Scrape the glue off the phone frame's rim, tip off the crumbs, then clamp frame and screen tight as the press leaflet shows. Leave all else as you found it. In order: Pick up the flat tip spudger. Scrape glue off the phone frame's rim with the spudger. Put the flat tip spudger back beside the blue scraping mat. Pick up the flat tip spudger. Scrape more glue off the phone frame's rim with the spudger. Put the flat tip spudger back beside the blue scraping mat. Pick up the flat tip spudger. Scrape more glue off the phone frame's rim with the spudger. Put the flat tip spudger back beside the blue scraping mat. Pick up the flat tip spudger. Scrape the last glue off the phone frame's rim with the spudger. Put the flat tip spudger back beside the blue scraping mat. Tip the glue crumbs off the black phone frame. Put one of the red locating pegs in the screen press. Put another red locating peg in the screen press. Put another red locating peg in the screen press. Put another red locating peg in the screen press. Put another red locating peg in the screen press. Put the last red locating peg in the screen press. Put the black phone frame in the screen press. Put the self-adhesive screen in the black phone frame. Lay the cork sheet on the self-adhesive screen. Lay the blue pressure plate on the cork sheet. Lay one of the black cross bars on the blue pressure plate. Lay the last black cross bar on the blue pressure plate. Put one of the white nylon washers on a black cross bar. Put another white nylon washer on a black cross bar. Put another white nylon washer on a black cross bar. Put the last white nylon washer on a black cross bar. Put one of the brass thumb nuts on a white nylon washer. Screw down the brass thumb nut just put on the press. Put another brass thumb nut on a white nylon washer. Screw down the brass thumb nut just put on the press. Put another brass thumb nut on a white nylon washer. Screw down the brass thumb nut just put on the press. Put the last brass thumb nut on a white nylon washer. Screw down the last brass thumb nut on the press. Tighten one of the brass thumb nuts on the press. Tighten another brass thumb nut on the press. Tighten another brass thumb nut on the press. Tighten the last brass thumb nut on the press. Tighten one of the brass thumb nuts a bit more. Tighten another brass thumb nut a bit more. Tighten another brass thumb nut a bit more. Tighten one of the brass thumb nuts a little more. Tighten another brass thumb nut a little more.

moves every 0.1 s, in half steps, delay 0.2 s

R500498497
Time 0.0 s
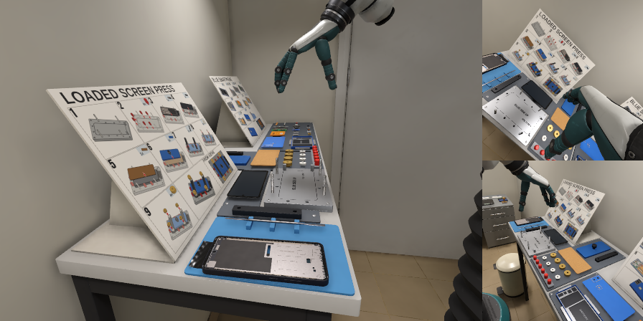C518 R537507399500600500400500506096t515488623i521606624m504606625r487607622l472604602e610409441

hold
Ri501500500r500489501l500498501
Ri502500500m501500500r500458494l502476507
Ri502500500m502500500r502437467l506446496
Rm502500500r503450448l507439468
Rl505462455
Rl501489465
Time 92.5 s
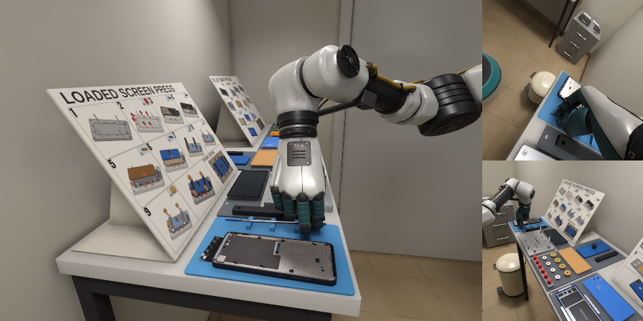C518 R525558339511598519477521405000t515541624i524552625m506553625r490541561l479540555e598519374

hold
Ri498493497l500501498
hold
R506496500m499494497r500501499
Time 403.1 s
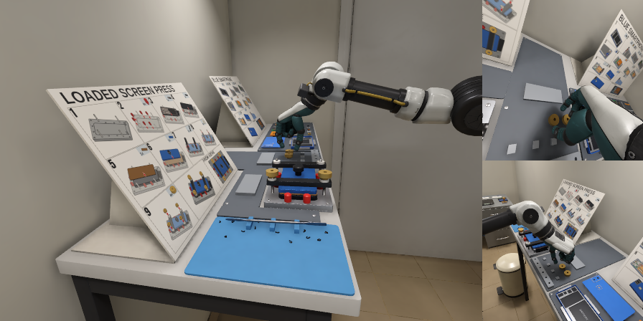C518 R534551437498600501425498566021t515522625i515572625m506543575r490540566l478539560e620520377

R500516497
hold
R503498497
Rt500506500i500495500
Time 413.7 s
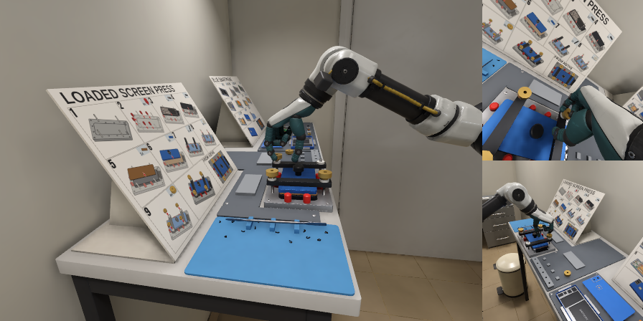C518 R522546392498600500407499535021t515520625i517569625m507543574r490540566l479539560e615529359

R533498516i498498500
R537496499i499494500
R532496482i500493500
R522496471i501492499
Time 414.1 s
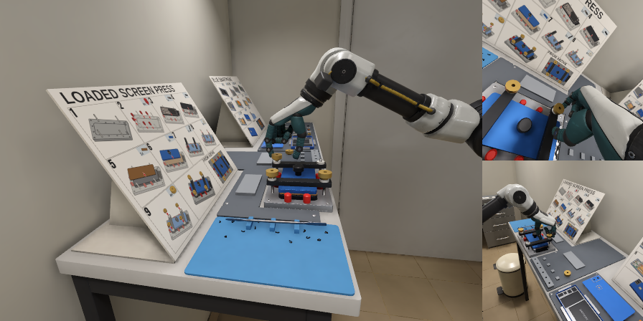C518 R525546398498600500407498536026t515520624i514579626m507543574r490540566l479539560e618529364

R506496465i502491499
R492498461
R479498471i501498500
R472498485i500501500
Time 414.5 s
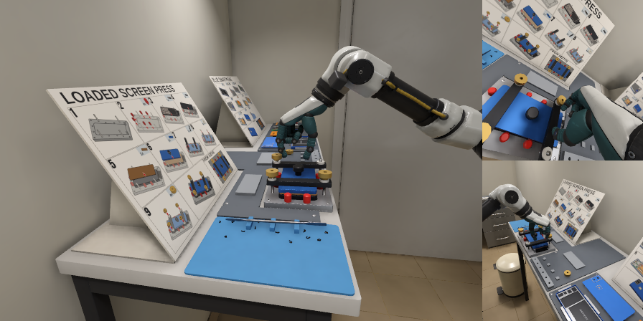C518 R530546395498600501407498537022t515520624i514571625m507543574r490540566l479539560e622533363

R473496500i500503500
R477496513i500505501
R486496523i499506501
R495496529i499507501
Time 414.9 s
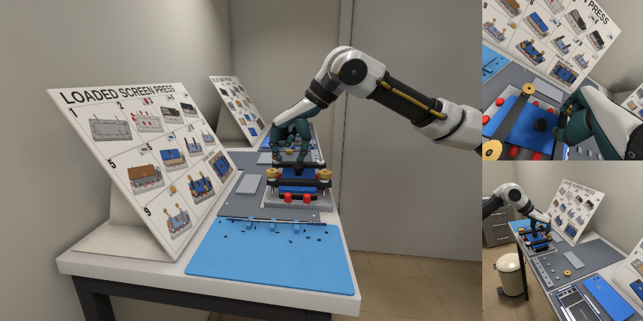C518 R525546391499600500407499536020t515520625i516568625m507543574r490540566l479539560e617531359

R502496526i498507501
Ri498504500
Ri498500500
Ri499497499
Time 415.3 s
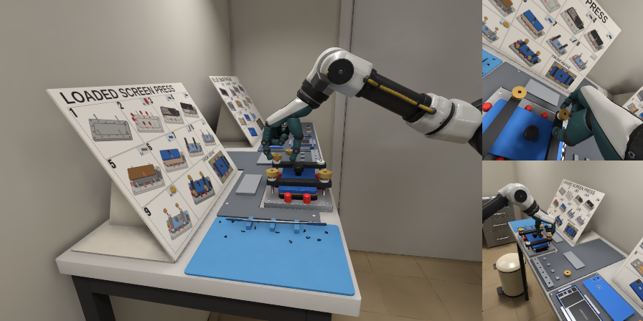C518 R522546395498600500406498535024t515520625i516576626m507543574r490540566l479539560e615528361

Ri500496499
Ri500495499
R503496497i501494500
R511494506i501493500
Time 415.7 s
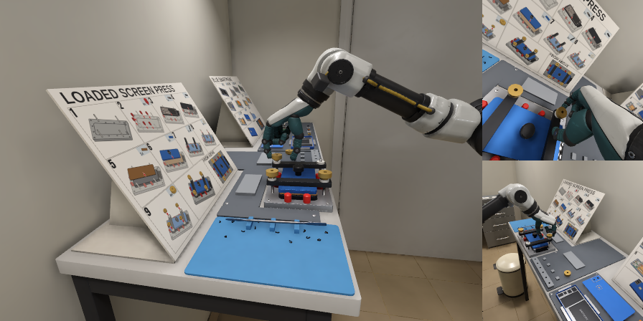C518 R523546396498600500407498536025t515520624i514578625m507543574r490540566l479539560e615528361

R522494512
R531496510i501492499
R535498500i501490499
R532498484i502489499
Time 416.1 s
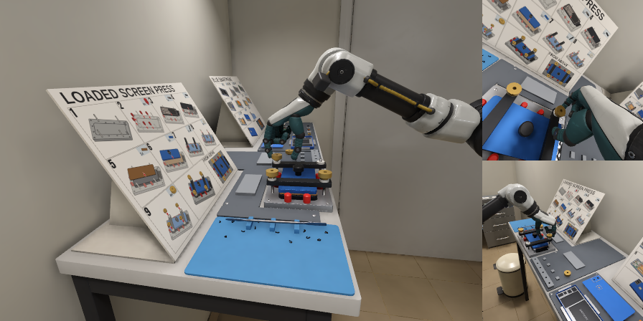C518 R524546397498600501407498536026t515520624i514578626m507543574r490540566l479539560e617528362

R522496471i502489499
R507496464i502491499
R494498464i502496499
R483498475i500503500
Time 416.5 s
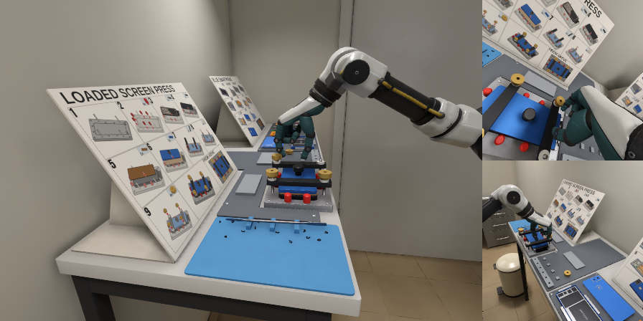C518 R530546396498600501407498537021t515520624i514570625m507543574r490540566l479539560e621533364

R475496485i499506501
R473496497i499506501
R475496512i499505501
R483496523i499504501
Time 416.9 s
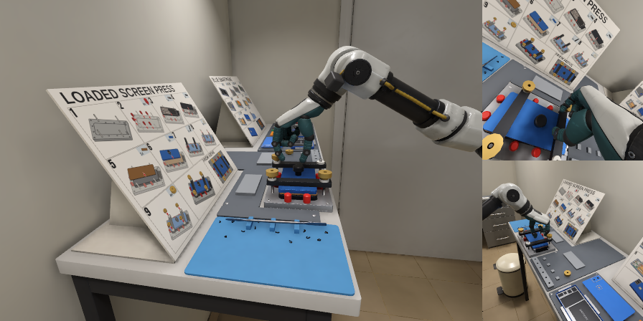C518 R526546390498600500407498536020t515520625i516568625m507543574r490540566l479539560e618532359

R495496529i499505501
R510496534i498505500
R523496531
R533496516
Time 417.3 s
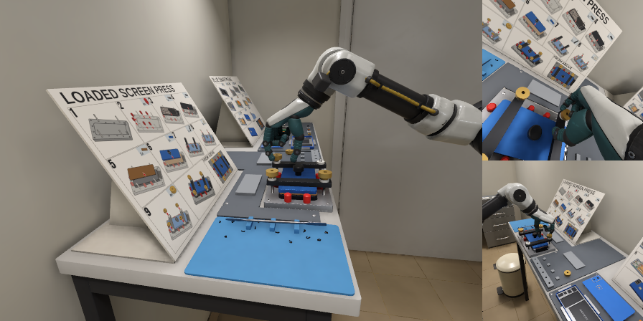C518 R522546393498600500406498535023t515520624i516574626m507543574r490540566l479539560e615528360

R537496502i500495500
R532498484i500494500
R522498474i501493500
R509496465i502492499
